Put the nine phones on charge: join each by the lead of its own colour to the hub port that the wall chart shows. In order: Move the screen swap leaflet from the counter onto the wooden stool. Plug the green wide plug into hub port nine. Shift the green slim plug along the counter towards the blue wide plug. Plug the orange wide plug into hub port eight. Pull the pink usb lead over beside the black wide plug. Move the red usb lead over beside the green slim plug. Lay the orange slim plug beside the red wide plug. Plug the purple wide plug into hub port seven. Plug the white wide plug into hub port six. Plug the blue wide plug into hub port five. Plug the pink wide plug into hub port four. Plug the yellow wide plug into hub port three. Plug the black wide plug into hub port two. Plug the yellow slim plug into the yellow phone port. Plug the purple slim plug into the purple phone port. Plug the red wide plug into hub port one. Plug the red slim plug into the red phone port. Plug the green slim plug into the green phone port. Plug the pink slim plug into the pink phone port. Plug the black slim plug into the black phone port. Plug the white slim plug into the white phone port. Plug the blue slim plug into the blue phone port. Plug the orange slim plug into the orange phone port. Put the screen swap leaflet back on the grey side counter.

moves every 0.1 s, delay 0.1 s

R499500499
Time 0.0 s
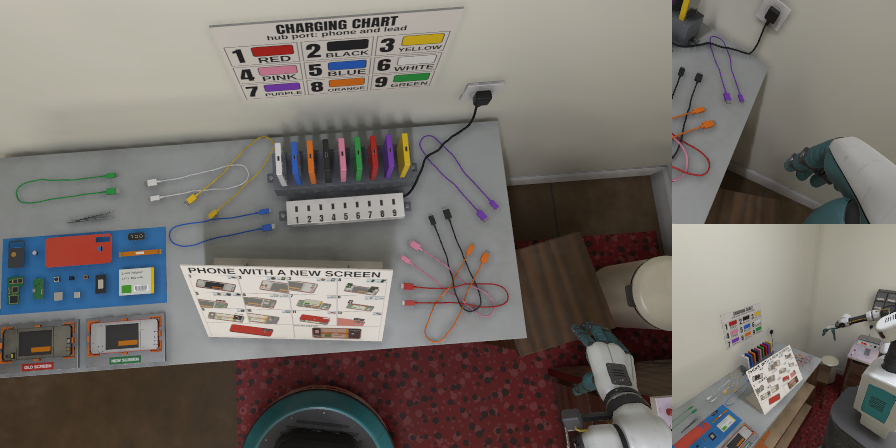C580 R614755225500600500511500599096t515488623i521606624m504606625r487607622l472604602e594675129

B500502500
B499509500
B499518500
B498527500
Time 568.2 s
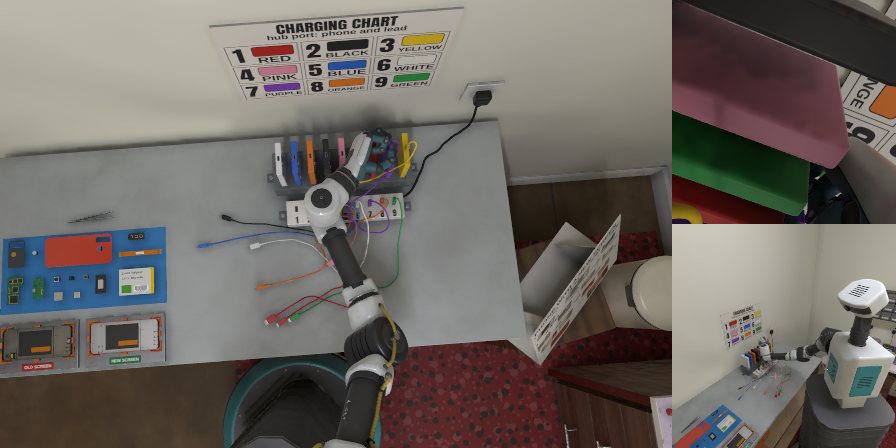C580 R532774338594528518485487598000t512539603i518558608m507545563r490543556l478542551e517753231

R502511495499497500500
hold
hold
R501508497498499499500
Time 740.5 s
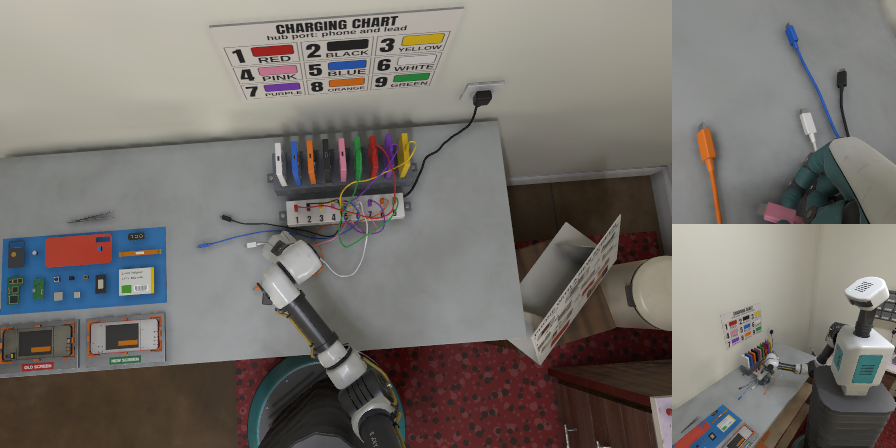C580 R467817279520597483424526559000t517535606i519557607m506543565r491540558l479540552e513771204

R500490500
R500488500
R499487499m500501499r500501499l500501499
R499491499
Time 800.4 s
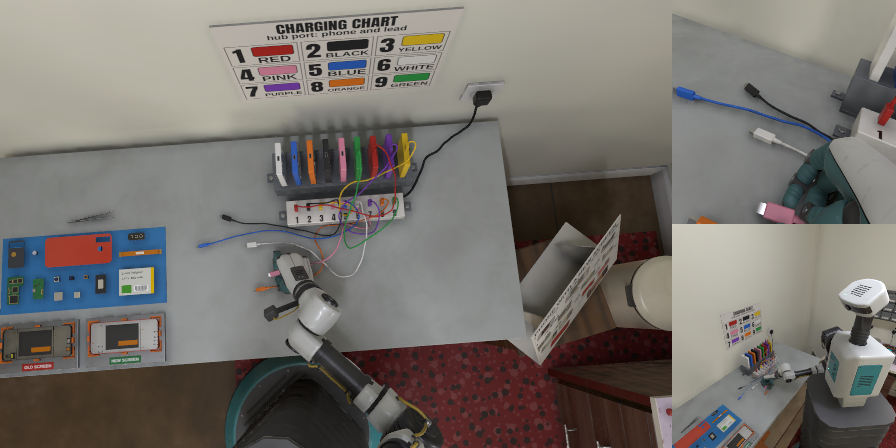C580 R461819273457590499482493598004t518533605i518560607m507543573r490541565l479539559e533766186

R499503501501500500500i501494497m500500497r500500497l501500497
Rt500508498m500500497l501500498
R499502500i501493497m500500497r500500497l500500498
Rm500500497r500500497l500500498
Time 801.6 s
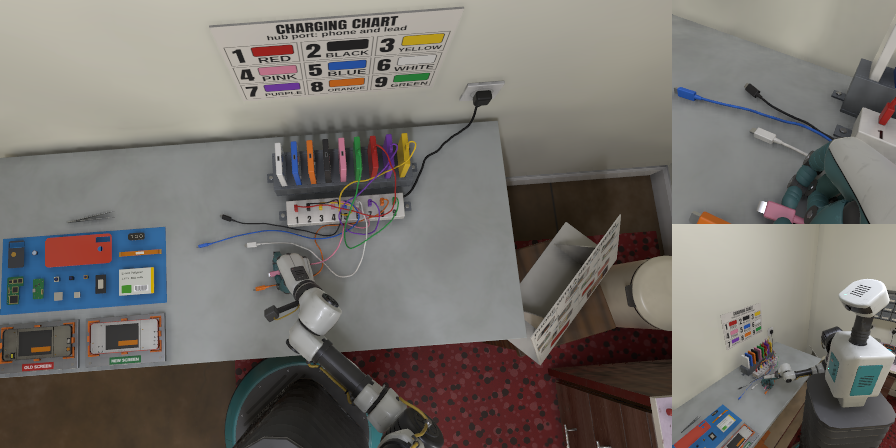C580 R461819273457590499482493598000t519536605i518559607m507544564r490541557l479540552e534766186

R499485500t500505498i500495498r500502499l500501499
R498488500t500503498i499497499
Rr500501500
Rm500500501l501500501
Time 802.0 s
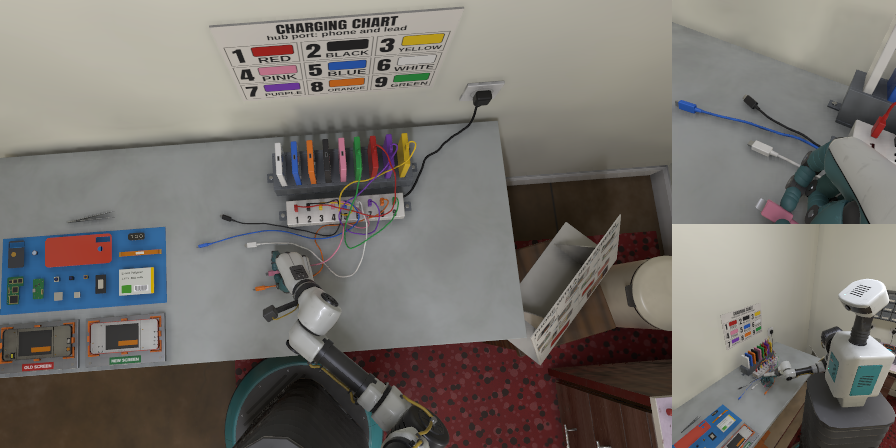C580 R460813273457590499482493598001t518536606i519558607m507545563r490543556l478542551e536765187

hold
hold
R500501494497500499500
R501503487492499499500
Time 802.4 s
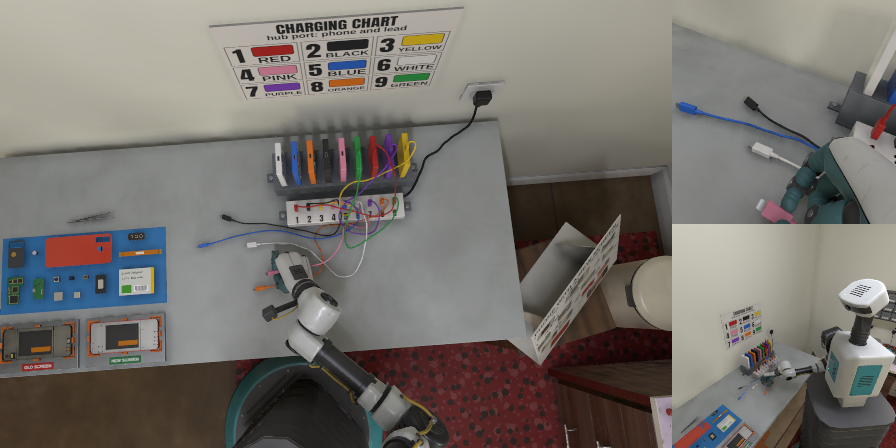C580 R460813273457590499482493598001t518535606i519557607m507545563r490543556l478542551e536765187

R502504483490499498500
R502504482489499498500
R502504485490498498500
R503504491492497498500
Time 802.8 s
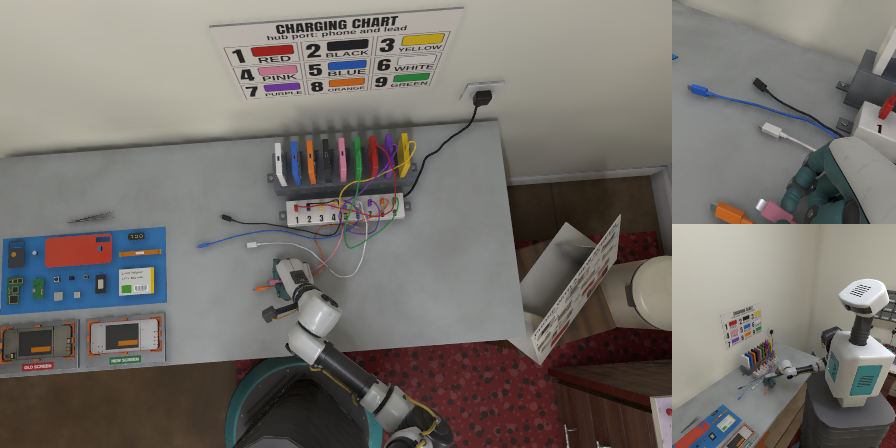C580 R461814267459590487481506598001t518535606i519557607m507545564r490543556l478542551e538764187

R504504498494497499500
R506504503496496500500
R507503505497495500500
R507503505497496499500
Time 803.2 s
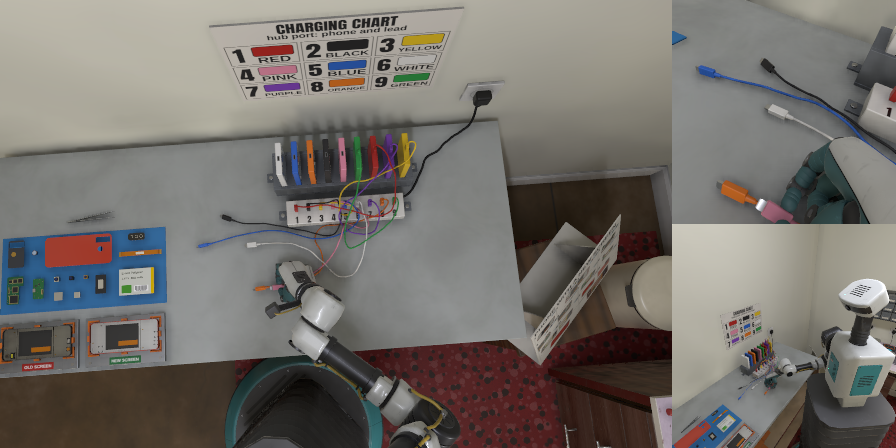C580 R463816265461589477477515596001t518535606i519557607m507545564r490543556l478542551e542761192

R505504504498497499500
R502505502i500498499
R500504501t500502499i500499499
R499503500t500499500i500501500
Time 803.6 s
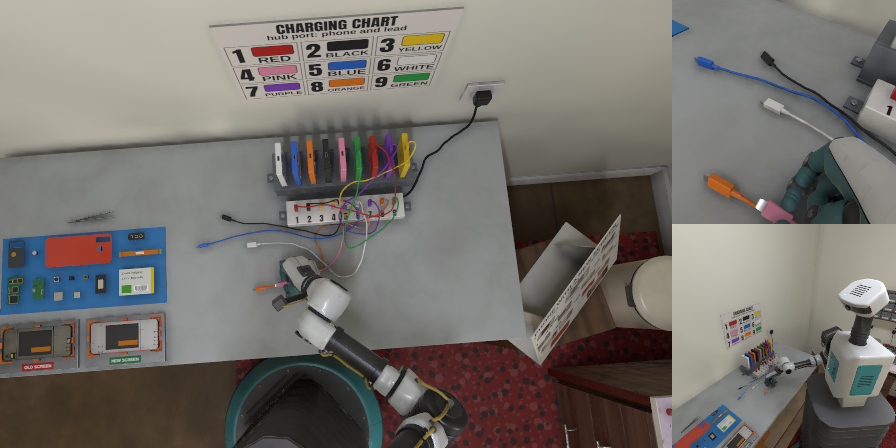C580 R466817266463589472472518594001t518535606i519557607m507545564r490543556l478542551e544758196

Rt500497500i500503500
hold
Rm500500502r500499501l500499501
Ri499502500m500499505r500500503l500498504
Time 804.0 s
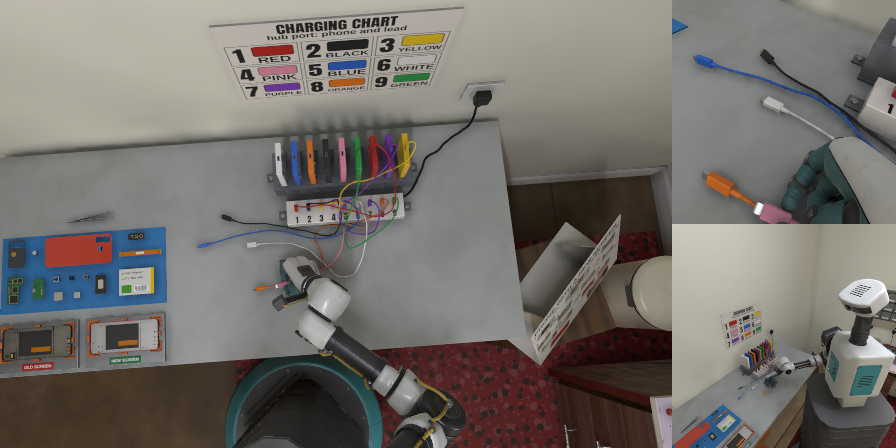C580 R466818266463589472472518594004t517533606i519560607m507545564r490543556l478542551e544759196

R499502499503502502500i499501501m500499507r500499504l500499503
R500503499508505504500m499499507r500499503l501498503
R500504498510507505500m499500505r500497504l501499504
R499504497511507505500r500498504l501499504
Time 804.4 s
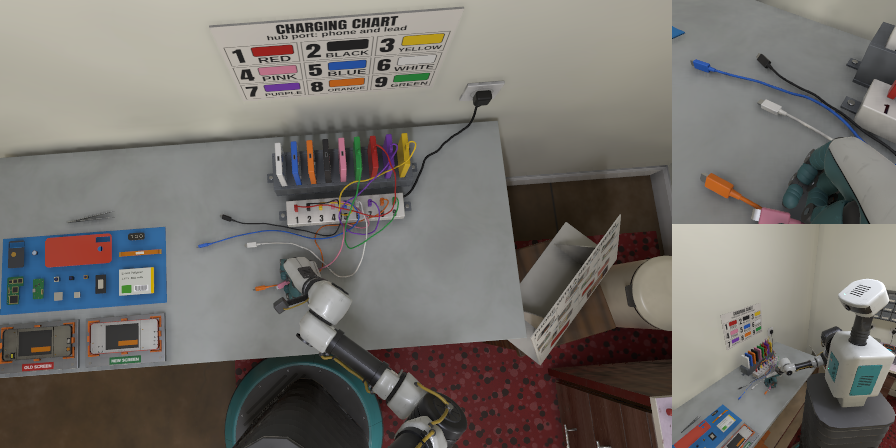C580 R466818266460589478475512596005t517532606i518562608m507543571r490542560l478540555e544759193

R498503498508505504500m500500502r500498503
R498502499504503502500r500500502
Rr500500502l500500501
hold
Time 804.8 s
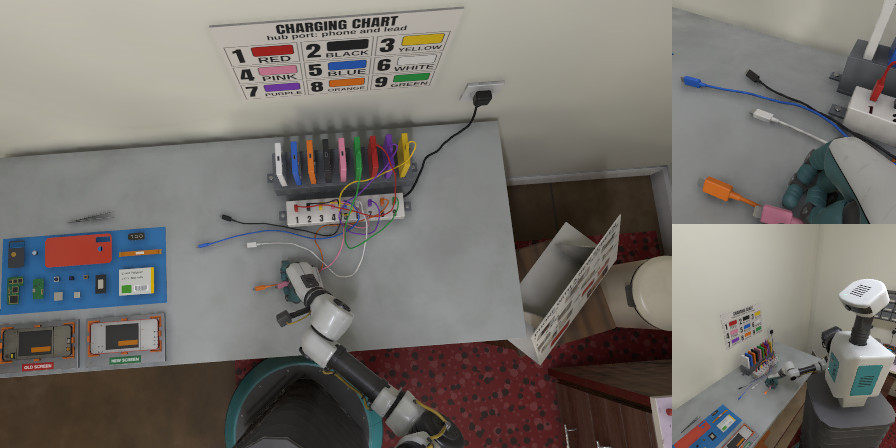C580 R465819266454588491482500598005t517532606i518562608m506543573r490540564l479539559e542761185

hold
hold
hold
hold
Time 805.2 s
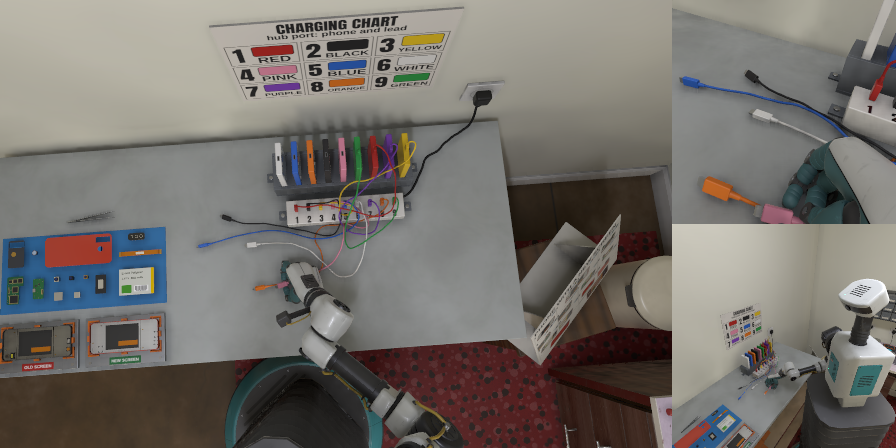C580 R465819266454588492482500598005t517532606i518562608m506543574r490540566l479539559e542761185

Ri500500499
hold
hold
hold
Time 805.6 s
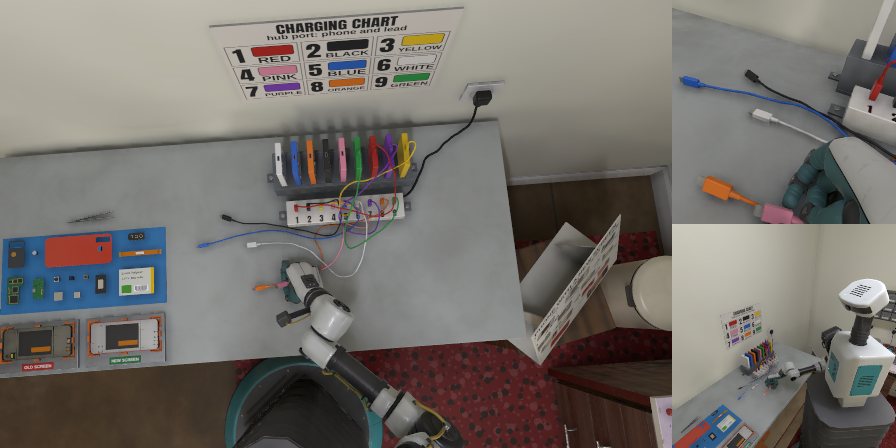C580 R465819266454588492482500598005t517532606i518562607m506543574r490540566l479539559e542761185

R499500499t500499500i500501500
R499500498502499501500
R498500499512495504500
R498501500520491508500
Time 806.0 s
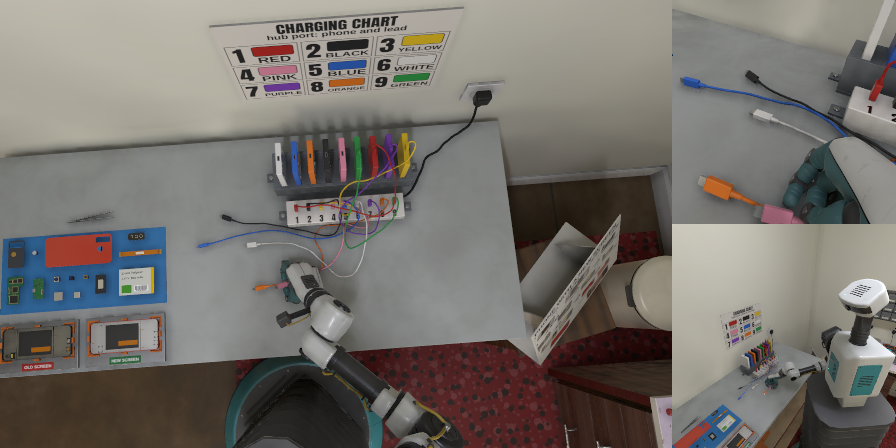C580 R465818266453588494481497598006t517532606i518563607m506543574r490540566l479539559e543761183

R498501500516493506500t500503499i500498499m500500499r500501499l500500499
R499503499507497503500t500504499i500497499m500500497r500500497l501500498
Rt499505499i500496499r500500497l501500497
Rm500500497r500500497
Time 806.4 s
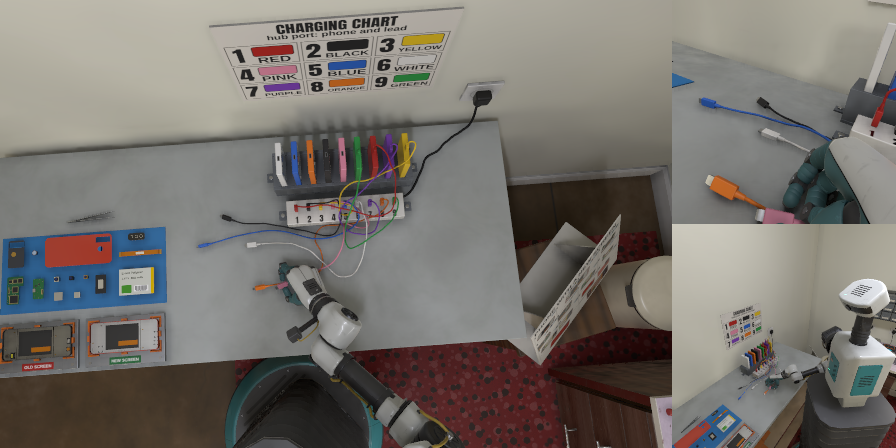C580 R465818266447585505474478594005t519532606i518561607m506543573r490540564l479539558e543761180

R498504501t499504499i500498499m500500497r500500497l501501497
Ri500498499m500500497r500500497
Rt499504499m500500497r500500497l500500498
Rm500500497r500501497l500500498
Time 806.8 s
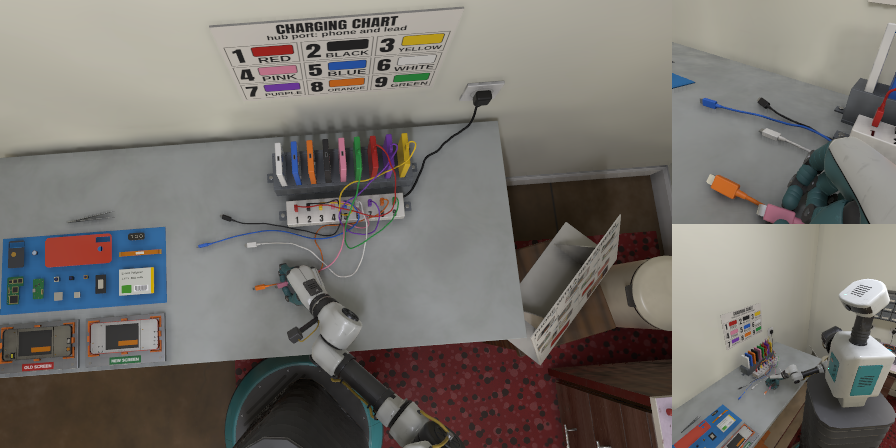C580 R465818266447584505474478594002t519535605i518559606m506543569r490540561l479540555e543761180

Ri500497500m500500497l500500498
Rm500500497r500501498l500501498
Rt499504498m500501498
Rt499505498i501496498m500501498r499501499l500501499
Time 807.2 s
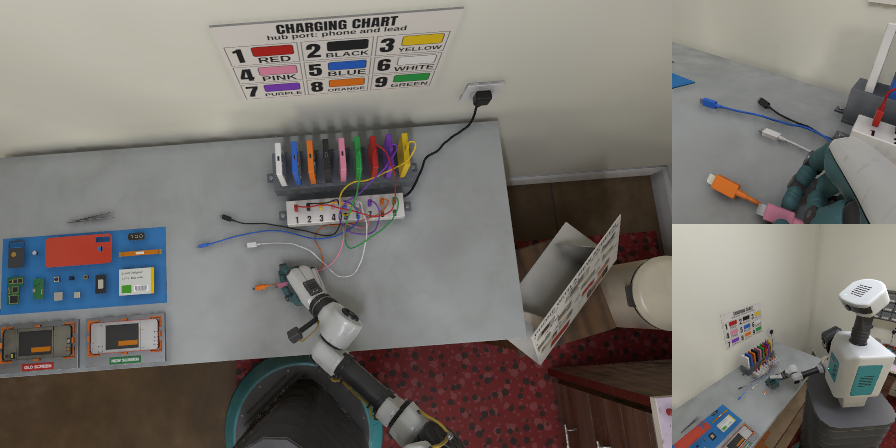C580 R465818266447584505474478594001t519535606i518559607m506543565r490541558l479540552e543761180

Rl500501499
Rm500501499r500501499
Rr500501499l500501499
R499500501
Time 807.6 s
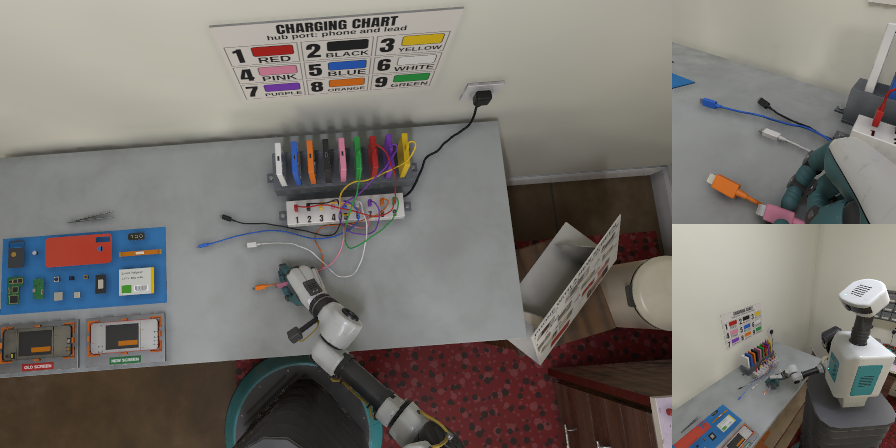C580 R465818266447584505474478594002t519535606i519559607m506545563r490542556l478541551e543761180

R499497501
R498493500t499504499i500497499r500501500
R498491500t500502499i500498499m500500501r500500501l501500501
R499494500m500499503r500500502l501499502
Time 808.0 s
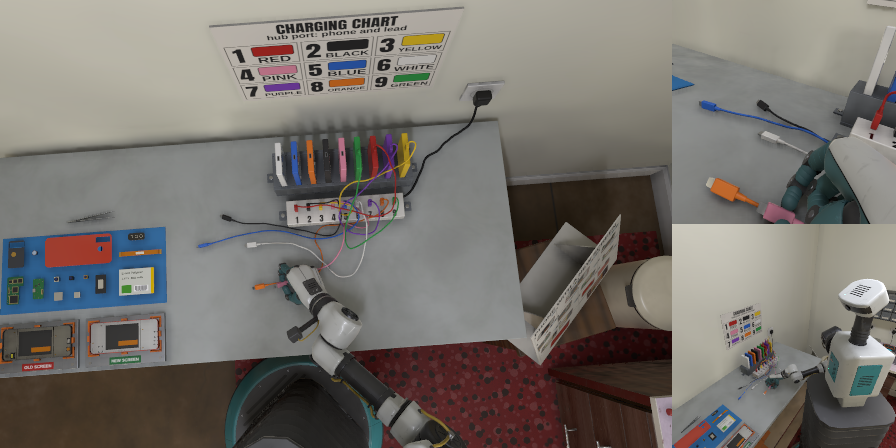C580 R464816267447584505474478594002t518535606i518559607m506545563r490543556l478542551e545760181

Rm500499504r500499503l501499503
Ri500499500
hold
hold
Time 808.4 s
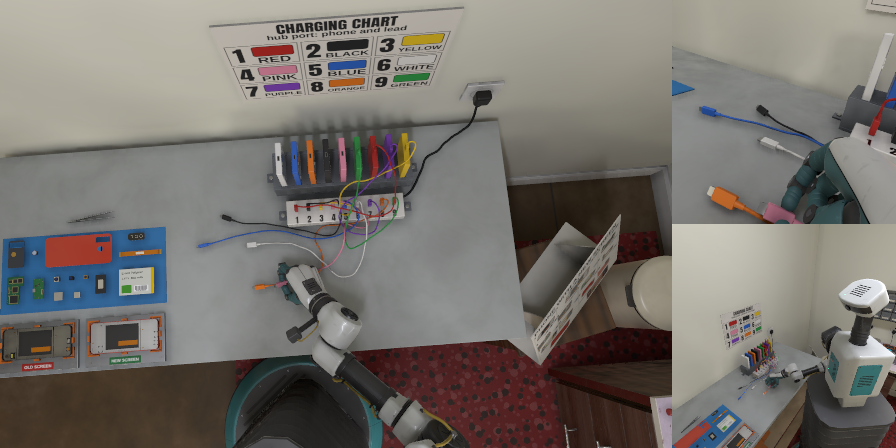C580 R464815267447584505474478594001t518535606i518559607m506544566r490542559l479541553e545760181

hold
R499501500496501495500
R499501501491502490500
R498500502486503485500t501502499m500500501r500500501l500499501
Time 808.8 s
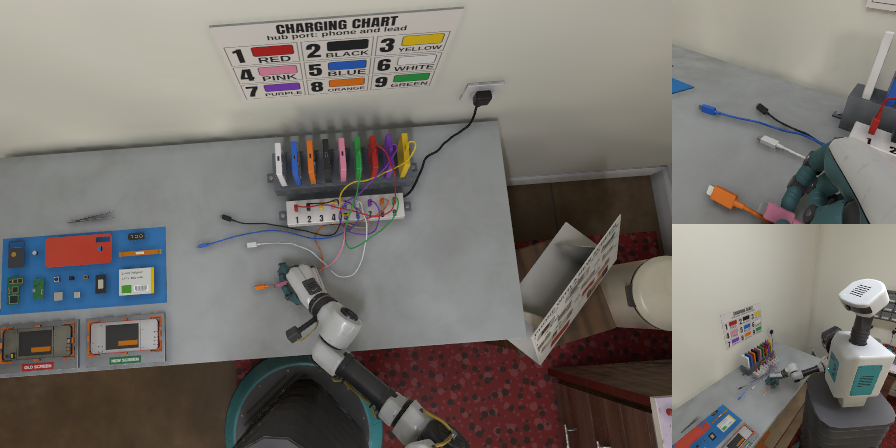C580 R465815267449586504474480595001t518535606i518559607m506544567r490542559l479541554e545760182

R497501503483503482500
R497501503481504479500
R498501503481504479500t500503499i500497499
R499501502484503482500m500500499r500500499l500501499
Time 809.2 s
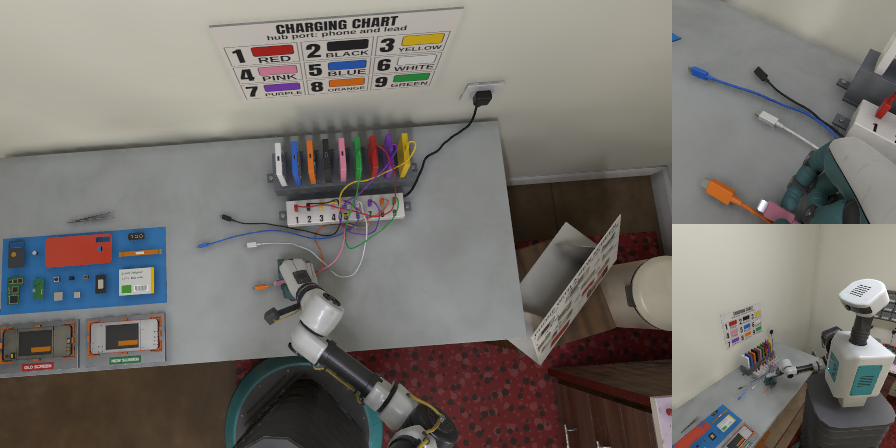C580 R465815267470594485478509597001t519536606i518559607m506544567r490542560l478540555e538763190

R499502501488502487500t500504498m500500498r500500498l500501498
R499503500493501492500i501496498m500500497r500501497
R500504500496501496500i500497498m500501498l500501498
R500505499t500502499i500498499l501500499
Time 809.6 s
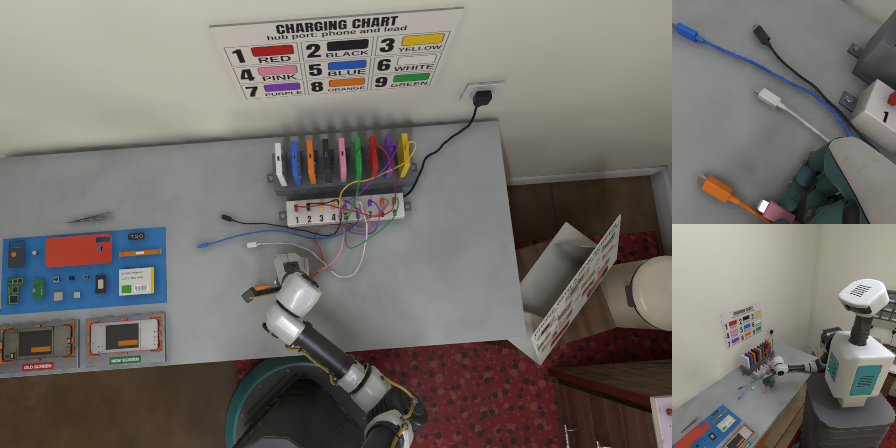C580 R465816267487594468485530594001t518536606i518558607m506544565r490542558l478541553e526768197

R499506499t500501499i500499499m500500501r500500501l501500500
Rt500501500i500499500m500499501r500500501l500500501
R499502500t500499500i500501500m500499500
Rt500497500i500503500
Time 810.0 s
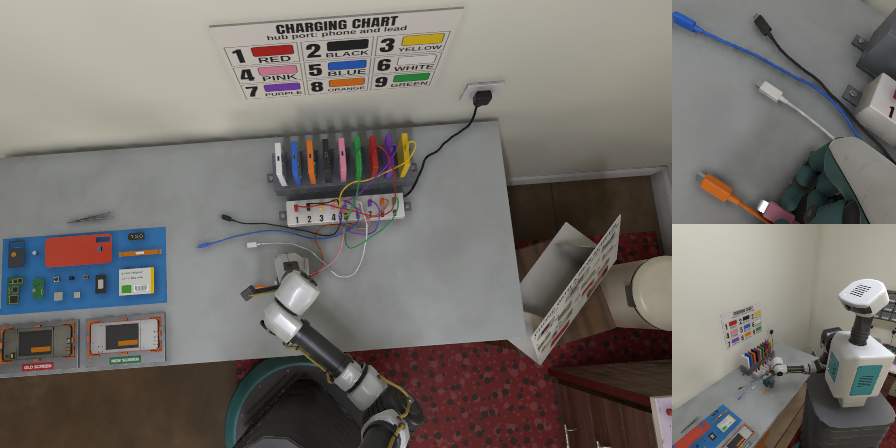C580 R465817267488594467485532594001t518535606i518558607m506544565r490542558l479541552e525768197

hold
hold
Ri499503501
Rt500499500
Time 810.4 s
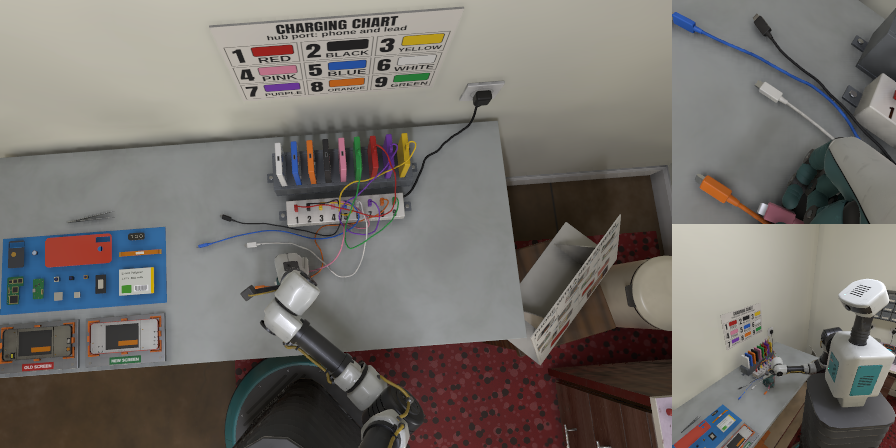C580 R465817267488594467485531594004t518533606i518560607m506544565r490542558l478541553e525768197

R500502499501499501500
R500502499507497510500
R500502499514496520500
R501503498517495525500i500501500
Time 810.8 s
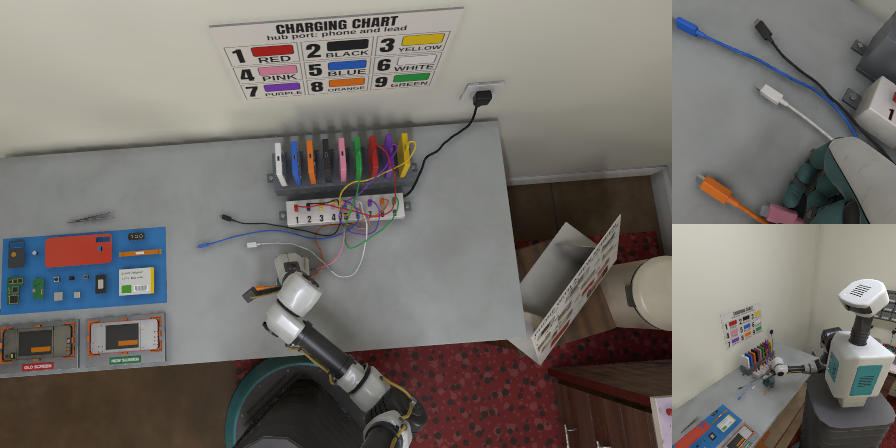C580 R465818268481594473480523595006t518532606i518563607m506544565r490542558l478541553e534765193

R500502497517495525500m500500504r500499502l500500502
R500502498512496518500t500499500m500500506r500498504l500500503
Rt499499500m500500506r500500504l501498504
Rm500500505r499501503
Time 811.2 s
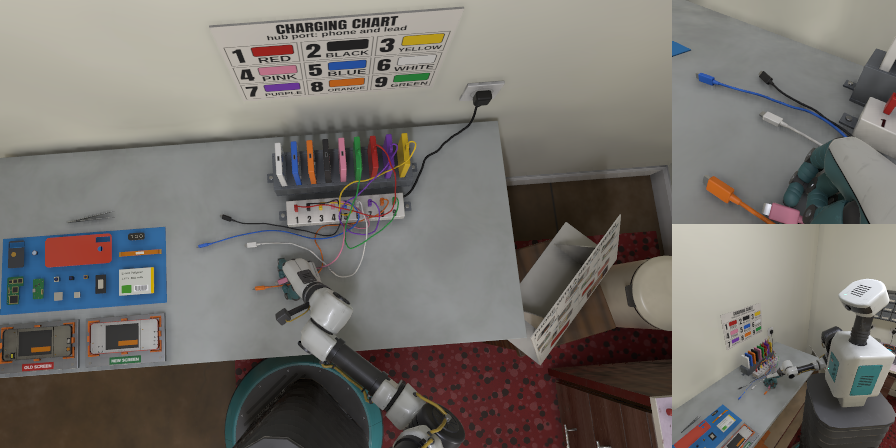C580 R465818267456589489471498596007t518532606i518563607m506543568r490541560l478541555e543760189

Rm500500504r500500502l500500502
Rr500500502l500500502
R499500501498502499500
R498500503496504498500r500500502
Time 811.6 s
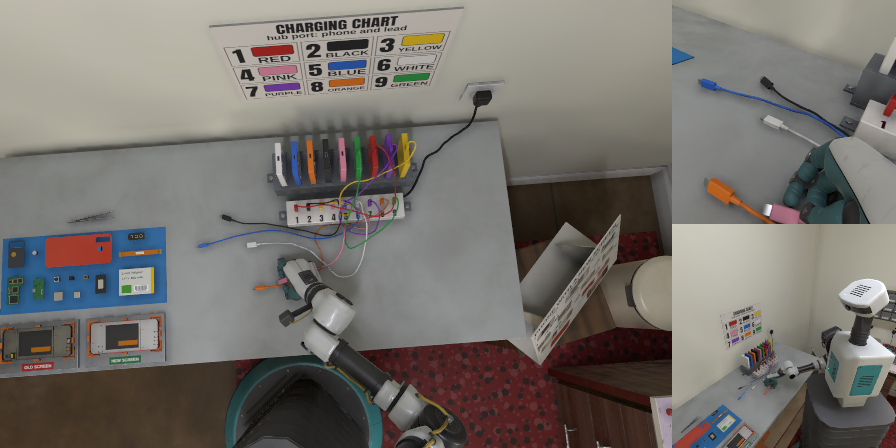C580 R464818268455589489471497596007t517531606i518563607m506543574r490541564l478540558e544760189

R497500506497503498500r500499501
R498501506
R499502506r500499501l501500501
R499501507
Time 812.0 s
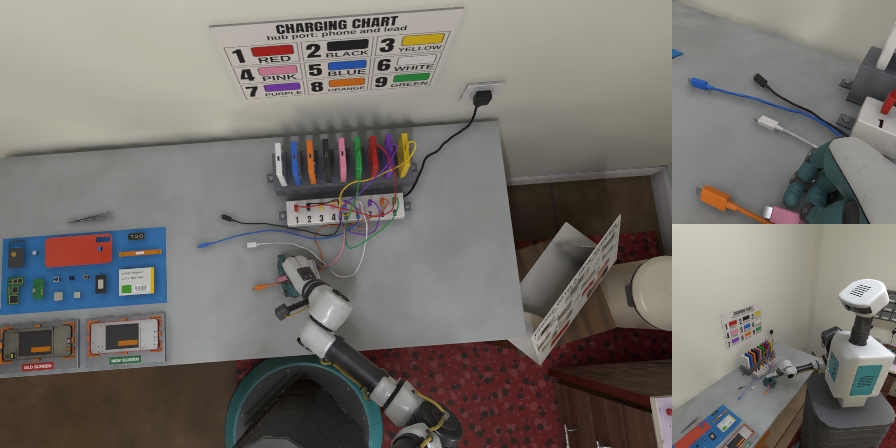C580 R464818269456589487475501597007t517531606i518563607m506543574r490541565l478540559e542761190

R499501507
R499502505
R499503502
R499503501
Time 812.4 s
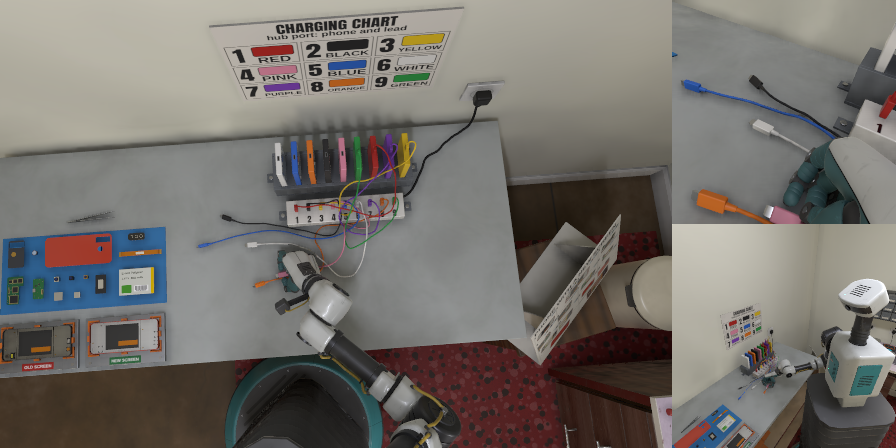C580 R464818272456589487475501597007t517531606i518563607m506543574r490540566l479539560e541761193

hold
hold
R499501499
hold
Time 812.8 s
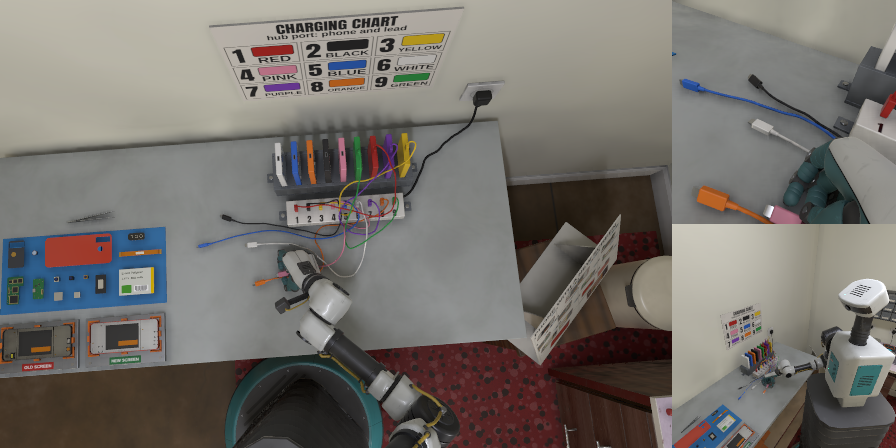C580 R464819273456589488475501597007t517531606i518563607m506543574r490540566l479539560e541761193

R499501499499500500500
R500499499496501499500
R501498499494501498500
R501497499496500498500
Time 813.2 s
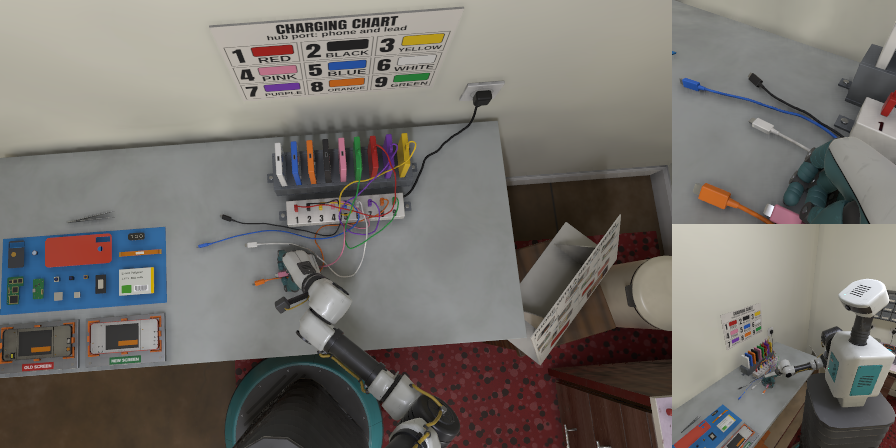C580 R464818272456589486475503597007t517531606i518563607m506543574r490540566l479539560e541761193

R500498500
R499500504
R498501507
R498501510
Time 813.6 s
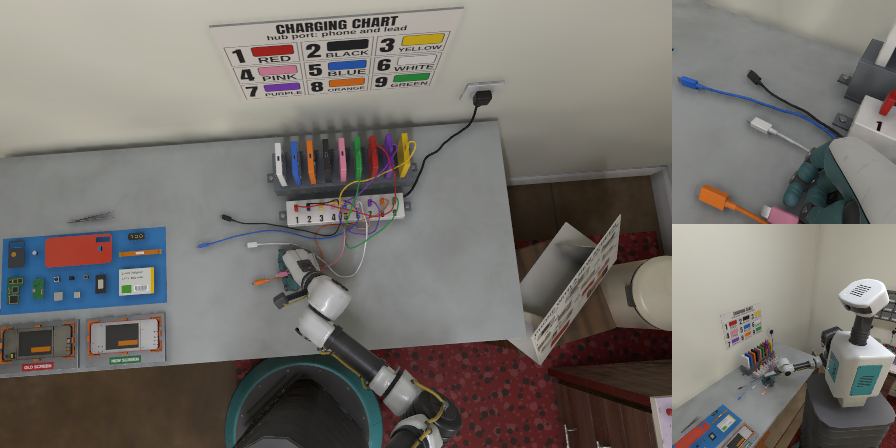C580 R464817273458589482475507597008t517531606i518563607m506543574r490540566l479539560e541760196

R497500511
R497500512
R498501510
R500500506
